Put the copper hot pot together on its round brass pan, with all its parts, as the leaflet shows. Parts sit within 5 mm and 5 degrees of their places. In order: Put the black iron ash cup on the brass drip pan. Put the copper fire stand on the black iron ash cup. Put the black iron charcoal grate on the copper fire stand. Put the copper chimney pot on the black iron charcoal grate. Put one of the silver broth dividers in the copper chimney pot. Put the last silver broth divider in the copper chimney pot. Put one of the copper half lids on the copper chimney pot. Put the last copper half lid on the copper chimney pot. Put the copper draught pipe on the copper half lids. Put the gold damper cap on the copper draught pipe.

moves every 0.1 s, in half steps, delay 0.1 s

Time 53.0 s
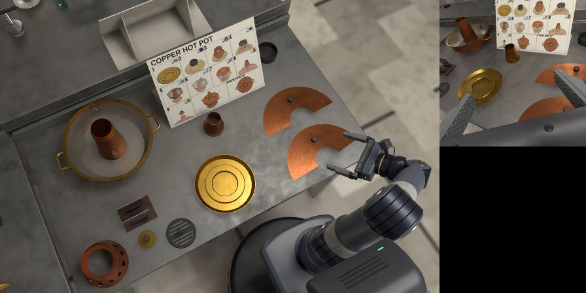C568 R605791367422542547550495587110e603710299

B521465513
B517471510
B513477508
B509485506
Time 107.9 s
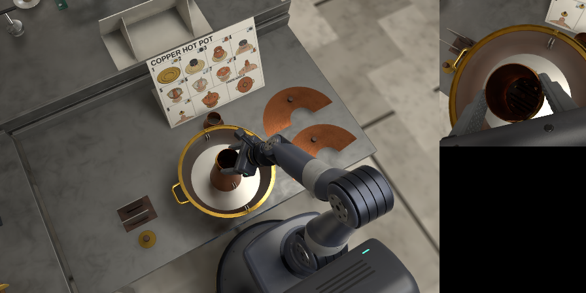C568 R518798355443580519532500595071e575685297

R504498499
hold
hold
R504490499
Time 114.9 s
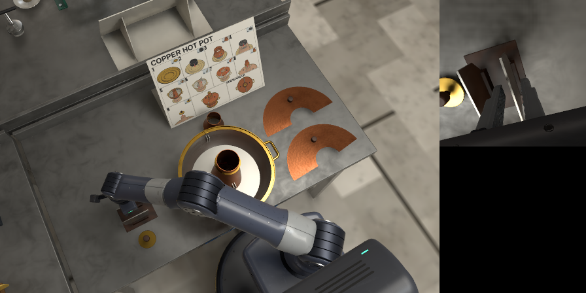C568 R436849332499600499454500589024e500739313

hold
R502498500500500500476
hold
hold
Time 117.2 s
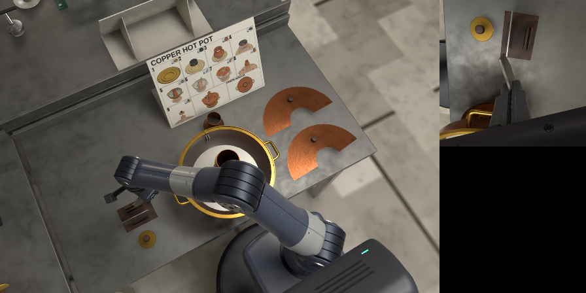C568 R457809331499600500416499554002e527703306

R591442485500458498500
R597454484500458498500
R601470485500458498500
R607480484500458498500
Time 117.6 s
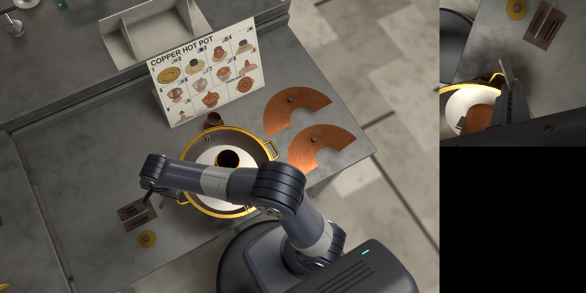C568 R477797327499600500403499525002e546692301

R607492486500460498500
R607500488500462500500
R608510490500462500500
R606518492500462498500
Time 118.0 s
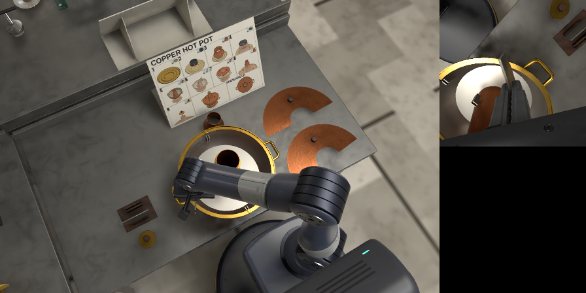C568 R500797324498600500400498495002e564686295

R599528497498464498500
R590532507498466500500
R579530521500470500500
R564528532502474498500
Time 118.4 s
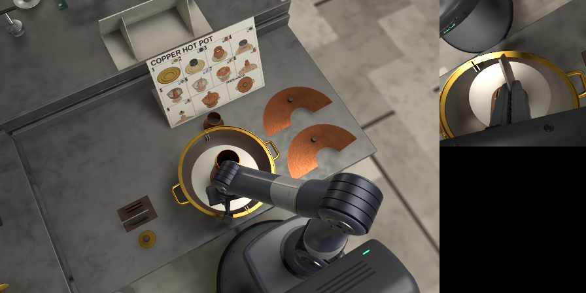C568 R521803324498600499405498468002e572685293

R546522533502482498500
R529516528502488500500
R515510518
R506504509502498500500
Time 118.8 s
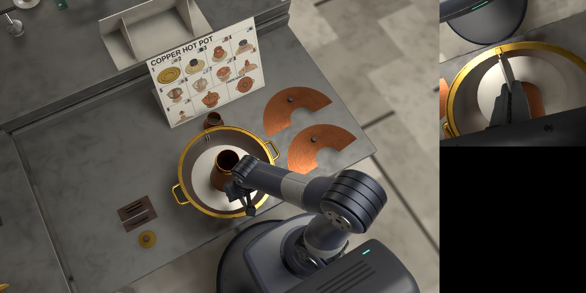C568 R530808330499600500410499457002e572685295

R503500504
hold
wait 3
R500500500
hold
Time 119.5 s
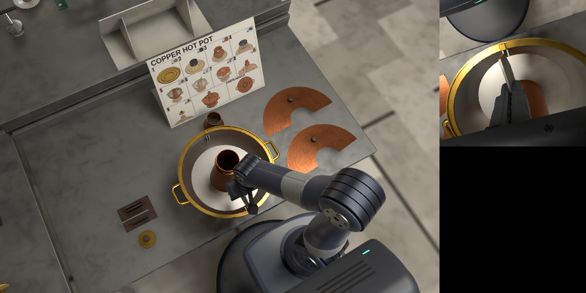C568 R530809331499600501410499456002e571685295

hold
R500498502
hold
hold
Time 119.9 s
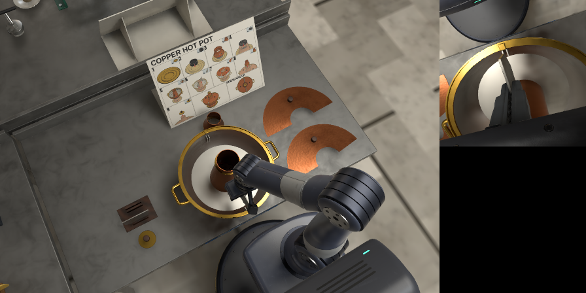C568 R530809331499600501410499456002e571685296

R502500500
R502504502500498500500
R501506504
R501508504
R502508502
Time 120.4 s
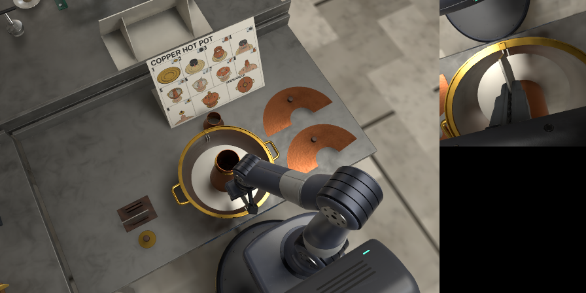C568 R530810332499600501411499455002e569685297

R502508500
R500508500
R500510500
R502510500
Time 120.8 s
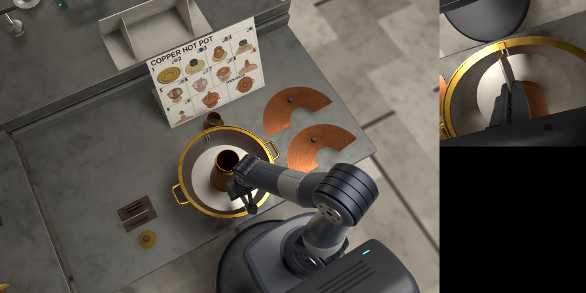C568 R530812332499600501410499455002e568686299

R502508502498500500500
R500508502
R500510502
R500510500
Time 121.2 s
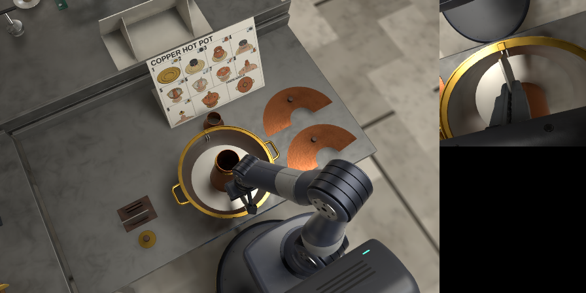C568 R530814332499600500410499456002e565686301

R502508500
R502508500
R502510500
R500510502
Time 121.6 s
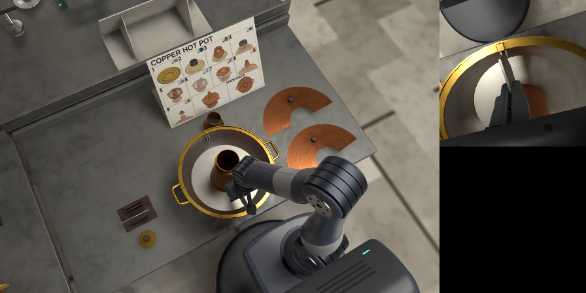C568 R530816332499600500410499456002e564687302

R500508502
R500508502
R502510500
R502510500
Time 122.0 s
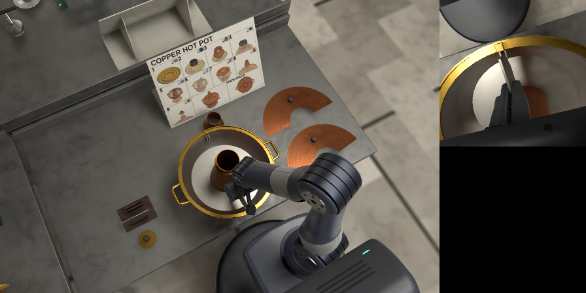C568 R530819333499600500410499456002e561688304

R500508500
R500508500
R500508502
R500508502
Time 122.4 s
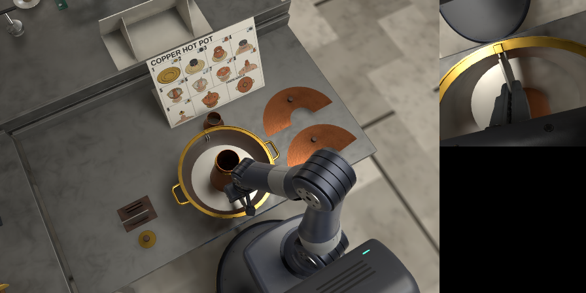C568 R530821333499600500410499456002e560688306

R502510502
R502510500
R500508500
R500508500
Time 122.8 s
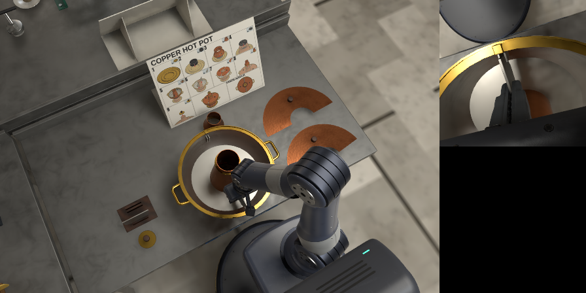C568 R530824333499600500410499456002e557690308

R502510502
R502510502
R500508502
R500508500
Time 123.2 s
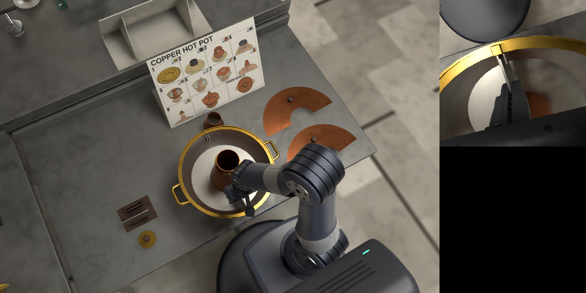C568 R530826333499600500410499456002e555691310

R502506500
R502504500
hold
hold
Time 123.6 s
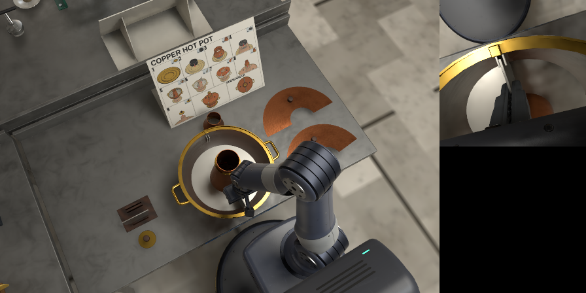C568 R530827333499600500410499456002e554691311

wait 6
R500500500500500500516
hold
hold
hold
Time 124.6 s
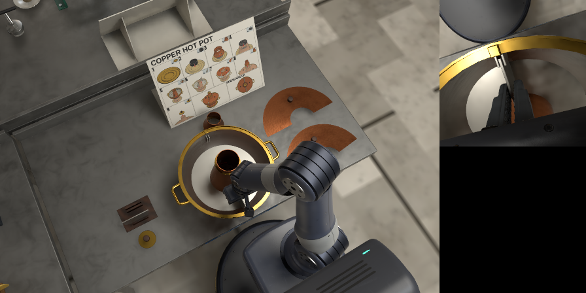C568 R529828333499600500410499456016e554691311

hold
hold
hold
hold
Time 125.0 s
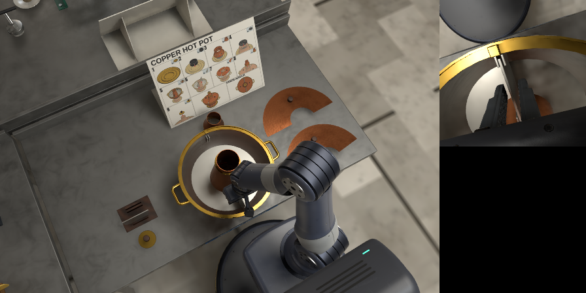C568 R529828333499600500410499456018e554691311

R502496500
R502490500
R502478500
R502464500
R502450498505498503500
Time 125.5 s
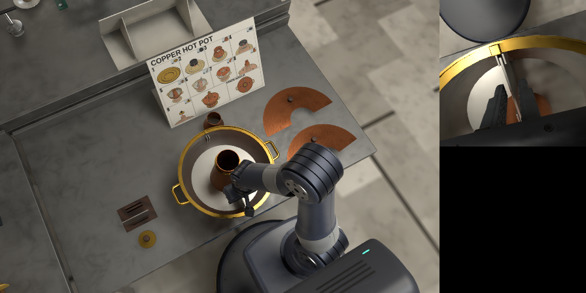C568 R529824333499600500410499456018e558689307

R501442494509494507500
R493444485507488503500
R480450479502482498500
R456460479497472492500
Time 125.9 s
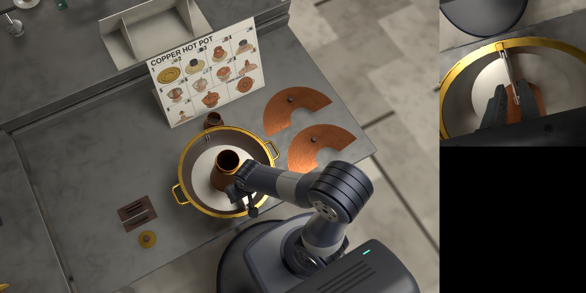C568 R529813331496600504413499451018e568686298

R436472478490464488503
R415486480487458484500
R402494482487454482500
R396502483486452480500
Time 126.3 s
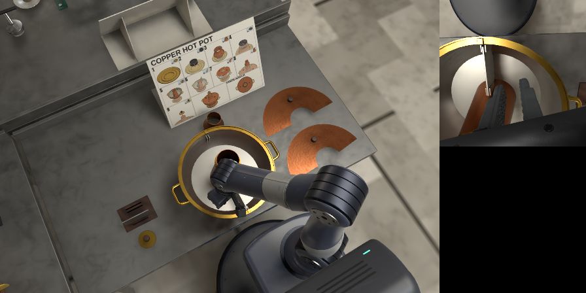C568 R512807326507600498432503427021e556688300

R396508485487452482500
R394512485489452484500
R398518487491452483500
R399526489493452483503
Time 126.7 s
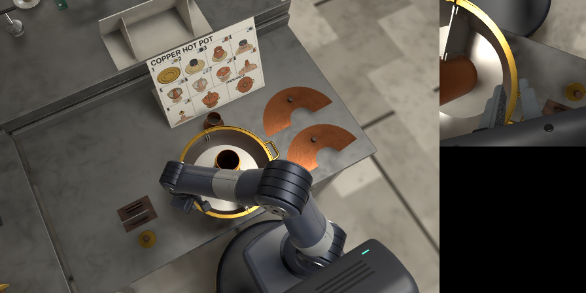C568 R492808323521598494459503409021e539696304

R401534492495452485500
R402542494497452484500
R404546496497454484500
R406546496500454486500
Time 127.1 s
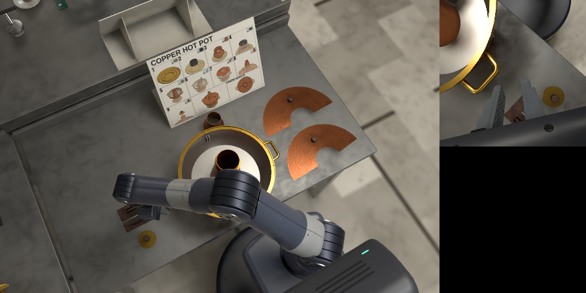C568 R466817321537593502500502400024e511718303

R408548495500452488500
R418546496502458488500
R429544498502464489500
R447536499501472494500
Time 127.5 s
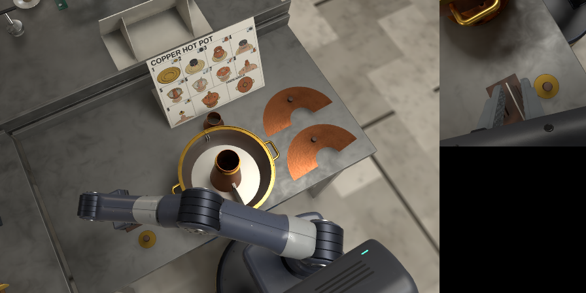C568 R447827320544588516534500406024e495742299

R467526497502480498500
R484514499502490500500
R492506501
R498502500500498502500
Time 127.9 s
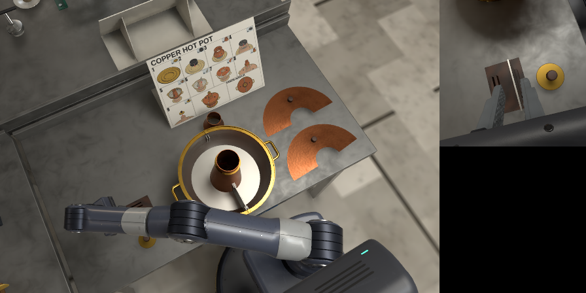C568 R440832320544587522545500411024e492751298

hold
hold
hold
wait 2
R504498499
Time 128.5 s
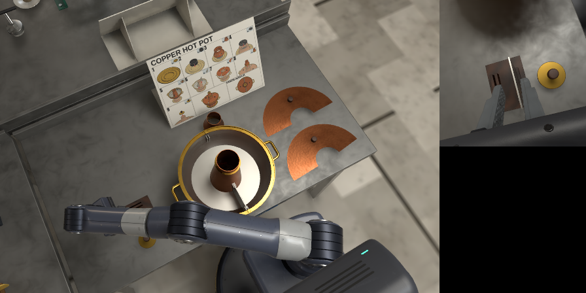C568 R440833320543587522546500411024e492751298

hold
hold
hold
R504502501
R509510505
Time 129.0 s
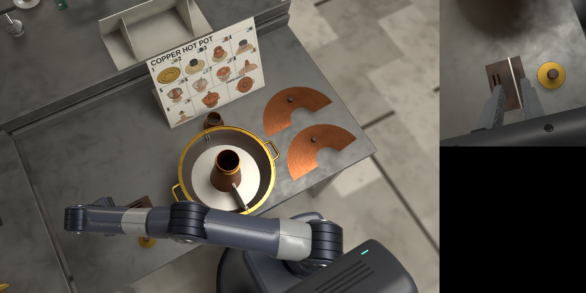C568 R440833320543587522546500411024e493750298

R515526508
R520540509
R515546508
R511544504
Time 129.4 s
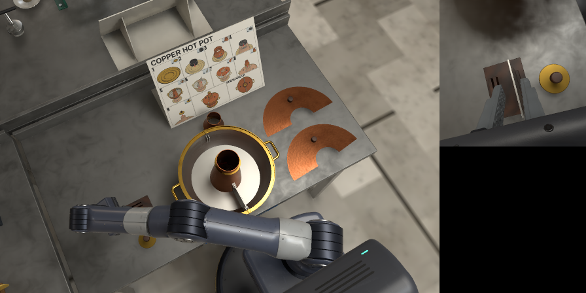C568 R443840321543587522546500411024e492752299

R506538501
R504532499
R502520500
R502510500
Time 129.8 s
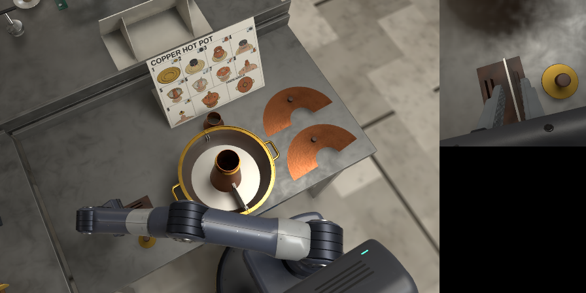C568 R443848322543587522546500411024e491756299

hold
hold
R502498500500502500476
hold
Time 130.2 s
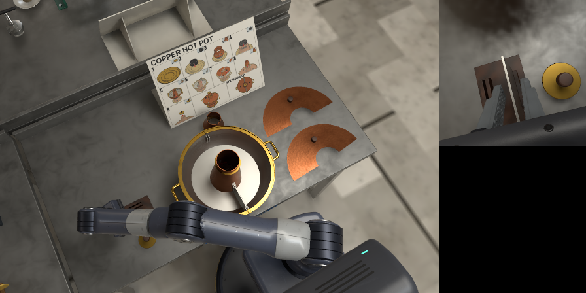C568 R443849322543587522546500411024e491756299

R502498500500500500500
hold
hold
hold
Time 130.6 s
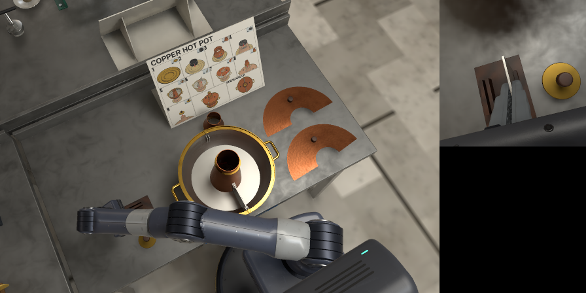C568 R443849322544587522545500411002e491757299

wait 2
R502496500
R502490500
R502476500
R502462502
R505442507500506500500
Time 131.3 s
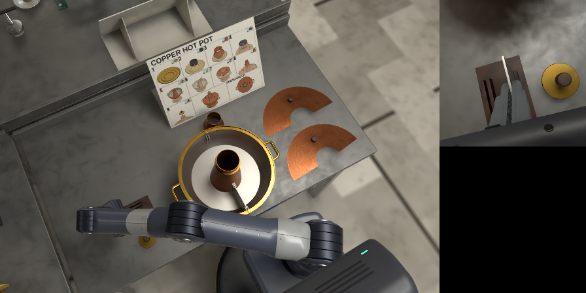C568 R443846322543587522545500411002e492753299

R509426515500514500500
R516414526500524500500
R529410538500530500500
R536410547500534500500
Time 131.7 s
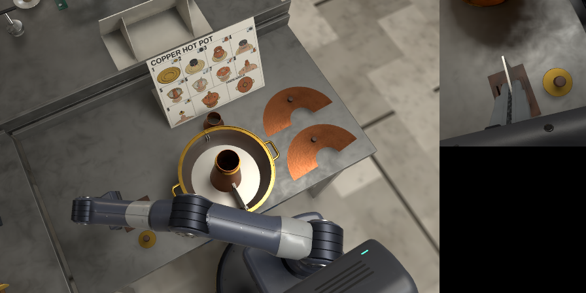C568 R446829326546587516533500406002e496742304

R539414550500538498500
R542414554500540498500
R545418553500540500500
R551424552500540502500
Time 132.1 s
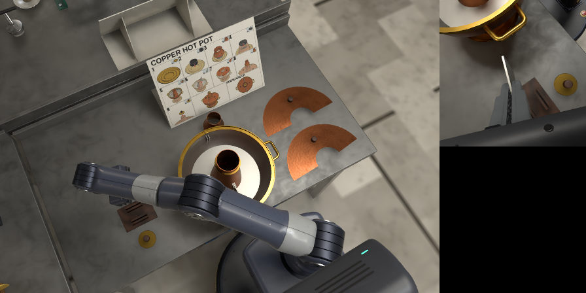C568 R454811338549587502505500400002e504732313

R558430553500540502500
R564442556500542500500
R571458559500544498500
R575476562500546498500
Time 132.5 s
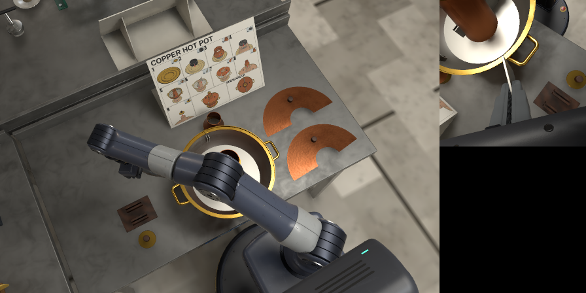C568 R467797350546588487473499404002e514722322

R580488564500548498500
R580500564500548498500
R580510564500546500500
R579522560500548500500
